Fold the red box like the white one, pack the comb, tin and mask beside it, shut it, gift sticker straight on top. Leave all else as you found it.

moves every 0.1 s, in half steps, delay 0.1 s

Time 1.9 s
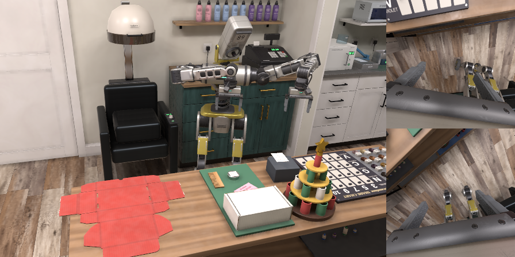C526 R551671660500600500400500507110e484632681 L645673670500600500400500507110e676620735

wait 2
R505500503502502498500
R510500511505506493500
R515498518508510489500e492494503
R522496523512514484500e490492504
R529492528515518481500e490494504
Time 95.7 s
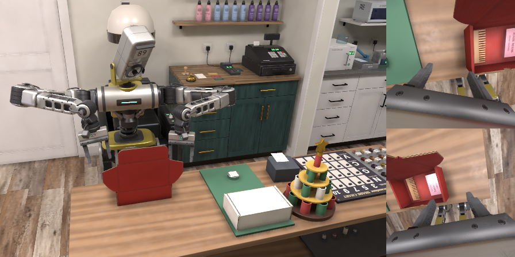C526 R411680539519597487405514471070e331622564 L495693566498599486400499507080e545638627

L606500520502524500500
L606502516500524500500
L605504514500524498500
L607504513500524498500
L607502513500524498500
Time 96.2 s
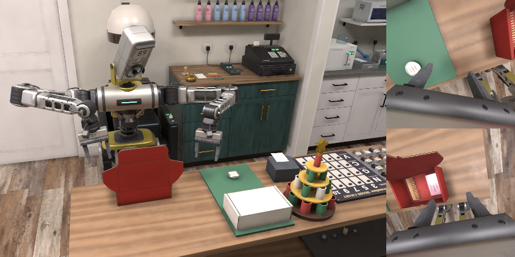C526 R411680539519597487405514471070e331622564 L524693572495599486404500529080e550644647

L607504513500524498500
L601512512500520500500
L579542510502512500500
L552564506e499506504
L525550504500502498500e499500504
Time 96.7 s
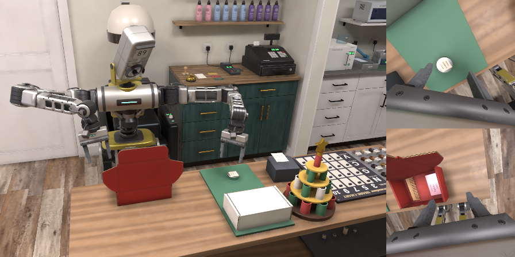C526 R411680539518597487405514471070e331622564 L552700575493599488411499546080e551647654

hold
L500500500
hold
L500504500500500500496
L500522500
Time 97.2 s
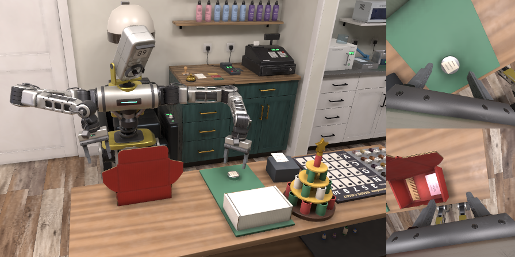C526 R411680539518597487405514471070e331622564 L554704576493599488412500547080e550647654

L500544502500498500500
L500554502
L498554502
L500544500
L500530500
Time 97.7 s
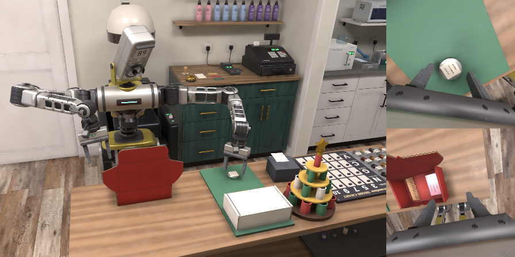C526 R411680539518597487405514471070e331622564 L554715576493599488411500546076e551649654

L500516500
hold
hold
L500500500500500500497
L500500500500500500497
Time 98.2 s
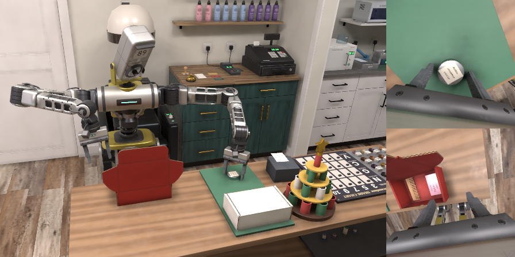C526 R411680539518597487405514471070e331622564 L554719576493599488411500546076e551649653

L500500500500500500497
L500500500500500500497
L500500500500500500497
L500500500500500500497
L500500500500500500497
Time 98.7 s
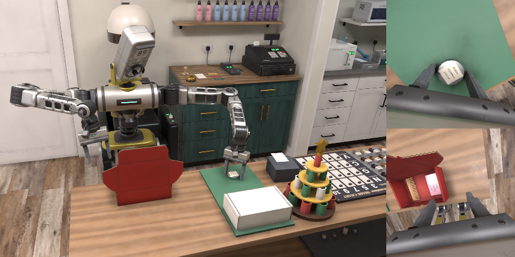C526 R411680539518597487405514471070e331622564 L554719576493599488411500546067e551649653

L500500500500500500497
L500500500500500500497
L500500500500500500497
L500500500500500500497
L500500500500500500497
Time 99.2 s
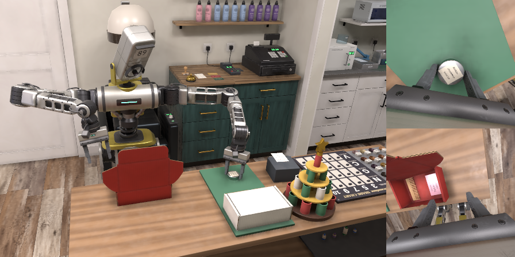C526 R411680539518597487405514471070e331622564 L554719576494599488411500546059e551649653

L500500500500500500497
L500500500500500500497
L500500500500500500497
L500500500500500500497
hold
L500500500500500500497
L500500500500500500497
L500500500500500500497
L500500500500500500497
L500500500500500500497
L500500500500500500497
L500492500500500500497
L498454500500500500497
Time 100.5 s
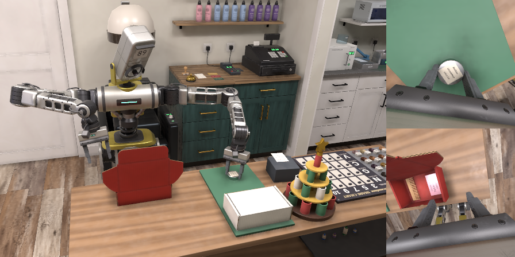C526 R411680539518597487405514471070e331622564 L554719576493599488411500546054e551649653

L494416499500502500497
L471406494500510500500
L444422493500520500500
L419450488500526500500
L403476487500528500500
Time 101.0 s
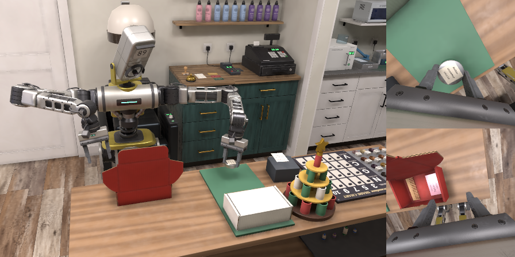C526 R411680539518597487405514471070e331622564 L548701575493599488415500553054e550647654

L395490486500530500500e497484468
L393494487500530502497e498486462
L393492487500530502497e494486452
L393494489502530500497e491486443
L394494484500530500497
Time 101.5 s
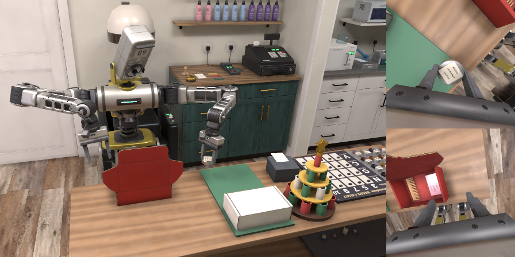C526 R411680539518597487405514471070e331622564 L520697572490599491433500574054e550643645

L396494482500530502500
L397496476500530502500
L398498470500530500500
L401498461498530500497
L404500454500528502500e454488412
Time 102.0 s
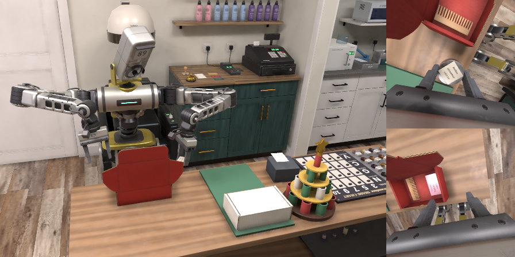C526 R411680539518597487405514471070e331623564 L492696566488599494456500590054e544641625

L405502452500518502497
L407502450498508500497
L407504450498504500497
L411512451e428502428
L425540459e439510445
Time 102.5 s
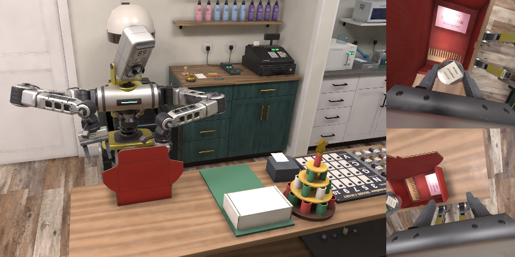C526 R411680539518597487405514471070e331622564 L466696553487599496470500595054e529639601

L445568470500498500497
L471590484500498500497
L493596493498500500497
L502570500498500500497
L502534502
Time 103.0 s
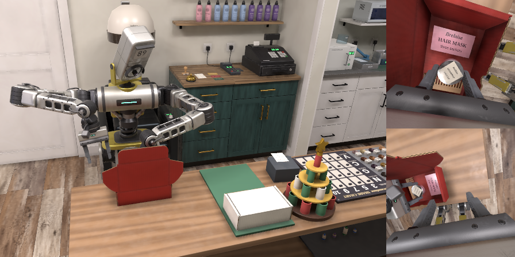C526 R411680539518597487405514471070e331622564 L453715546487599496470500595054e517648591

L500518502
L500516500
hold
L500502500500500500510
hold
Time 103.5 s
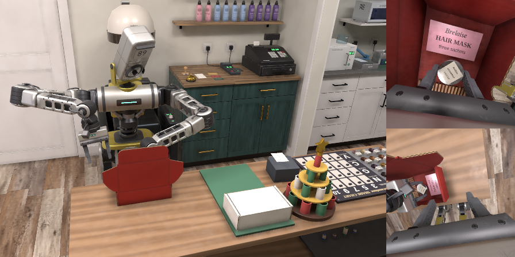C526 R411680539518597487405514471070e331622564 L453721546487599496470500595056e517651591

hold
hold
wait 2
L502456500
L502412500e507454505
L500394500e503440506
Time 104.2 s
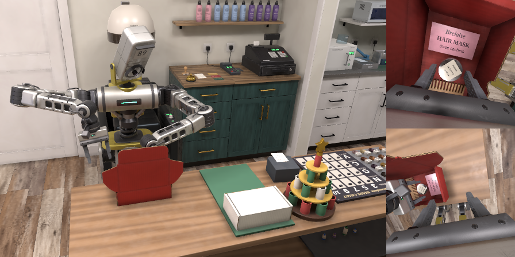C526 R411680539518597487405514471070e331622564 L454712546487599496470500595064e518646591

L500398500500500502497e503446508
L512398502501500504500
L527396504497500509497
L533398507496500515500
L533396505495500521497
